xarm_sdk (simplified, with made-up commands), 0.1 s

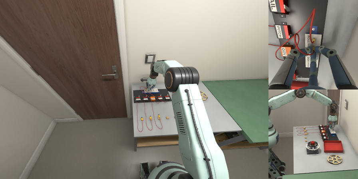R 636 24 50, 0 9 -100, 89 -45 -4, 1, tips 0 -9 147, 8 6 147, -5 4 145. Base. Camera 50 205 688, 68 -4 -74, -6 -100 0
arm.set_servo_cartesian([635.5, 24.2, 49.7, -177.9, -4.7, 62.7])
arm.set_gripper_position(5)
arm.move_thumb(0.0, -8.5, 146.8)
arm.move_index(8.0, 6.3, 146.6)
arm.move_middle(-5.4, 3.5, 145.3)
base.move(0.0, 0.0, 0.0)

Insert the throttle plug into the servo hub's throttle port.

arm.set_servo_cartesian([635.4, 24.4, 47.4, -177.8, -4.6, 62.8])
arm.set_gripper_position(0)
arm.move_thumb(0.0, 3.0, 140.7)
arm.move_index(-6.4, -4.1, 137.3)
arm.move_middle(6.1, -3.9, 137.9)
base.move(-0.2, 0.1, 0.0)
